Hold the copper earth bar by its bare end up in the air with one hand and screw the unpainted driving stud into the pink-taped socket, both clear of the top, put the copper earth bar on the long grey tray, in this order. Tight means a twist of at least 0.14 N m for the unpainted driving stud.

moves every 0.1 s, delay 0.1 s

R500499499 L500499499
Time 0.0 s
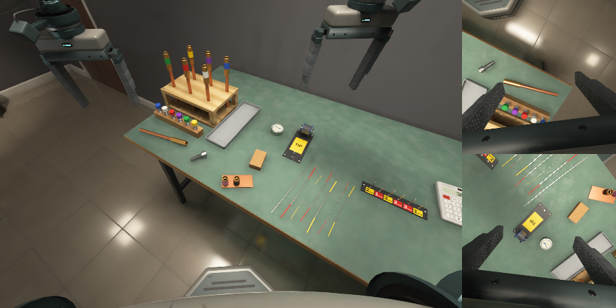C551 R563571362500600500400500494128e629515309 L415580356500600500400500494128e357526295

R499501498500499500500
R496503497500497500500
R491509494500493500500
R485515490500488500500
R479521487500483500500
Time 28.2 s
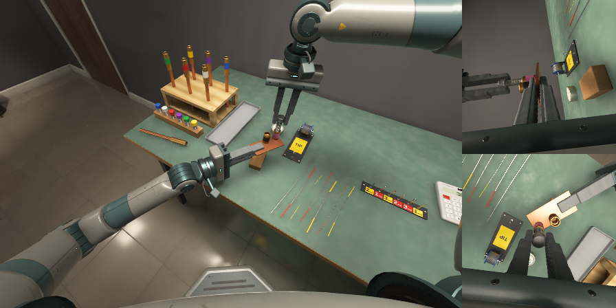C551 R536598358498600499405499531023e615527325 L524616349590502545499600499006e391634279

R500498499498570499500
R499498499498570499500
R499498498498570499500
R499498498499570499500e496488499
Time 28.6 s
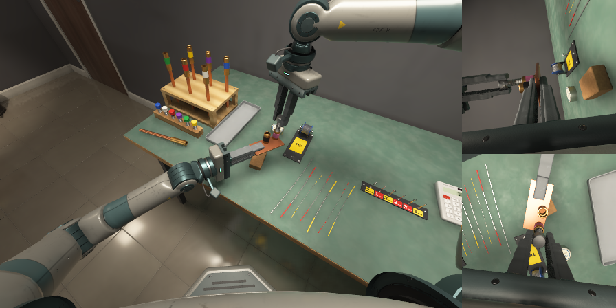C551 R536598358499600499459501591023e614524324 L524616349590502545499600499006e391634279

R500498498499570499500
R500498498498570500500
R500498499498570500500e497487497
R500498499498570500500
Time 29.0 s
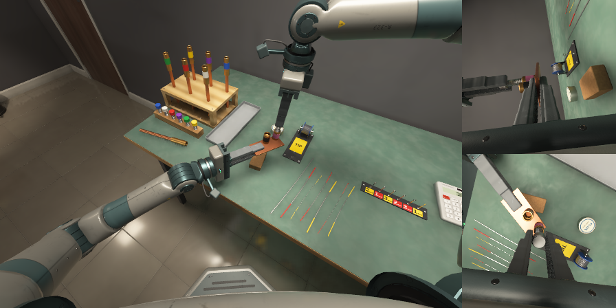C551 R536598358499600498540502592023e613520323 L524616349590502544499600499006e391634279

R499497499498570499500
R499497498498570499500
R499497498498570499500e495488498
R499498499498570500500
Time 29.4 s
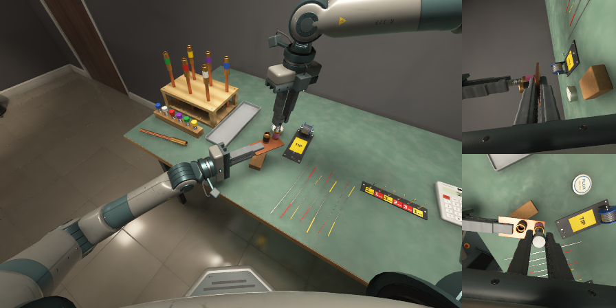C551 R536598358498600498595502532023e612515322 L524616349590502544499600499006e391634279

R499497499499570500500e495485496
R499497499499570500500
R500497499499570500500e493483496
R500498499498570500500
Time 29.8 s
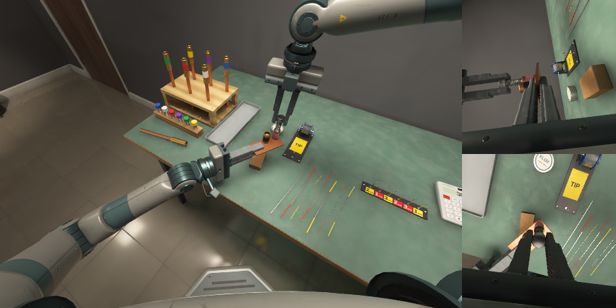C551 R536598358498600499588501452023e610510321 L524616349589501545499600499006e390634279

R500497499498571500500
R499498499498571500500e490482496
R499497499499566499500
R499498499499547499500
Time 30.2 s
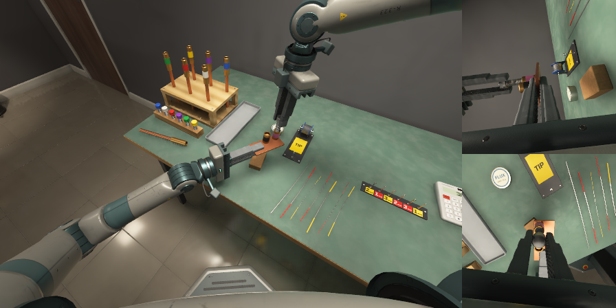C551 R536598358497600499523499403023e608504319 L524616349589501545499600499006e391634279

R500498499499525500511
hold
R501499499500502500500 L500498499501500499500
R500500498
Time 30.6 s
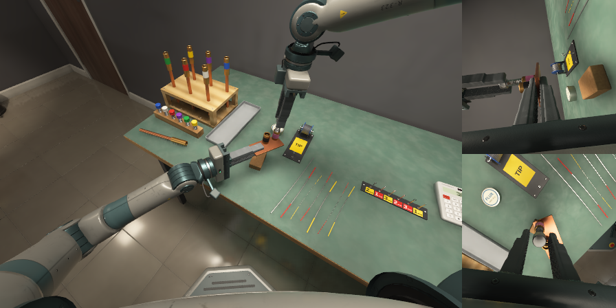C551 R536598359497600499491499400034e606500318 L523617349589502545499600499006e391634278

R499500498500496500500
R499499498501476500500
R500499498501454501500
R500499498501438501500
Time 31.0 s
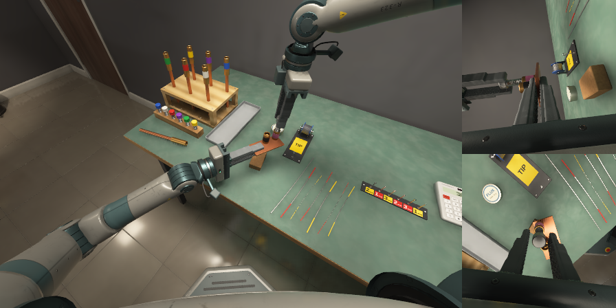C551 R536598358497600499506499400034e607501319 L524616349589501545499600499006e391634278

R500500499501432501500e506519507
R500499499502431501500
R500499499502430501500
R500499499502430501500
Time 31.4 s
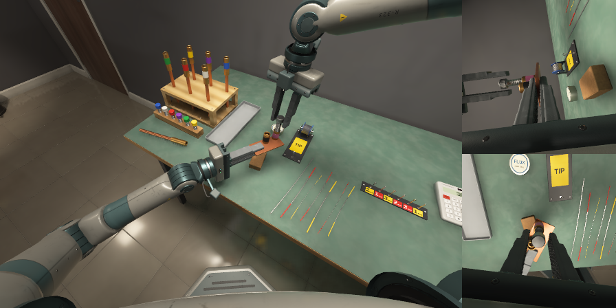C551 R536598358497600498575501434034e610507320 L524616349589501545499600499006e391634278

R500499498502430501500e503517506
R500499499502430501500
R499499499502430501500
R499499498502430501500e502515505
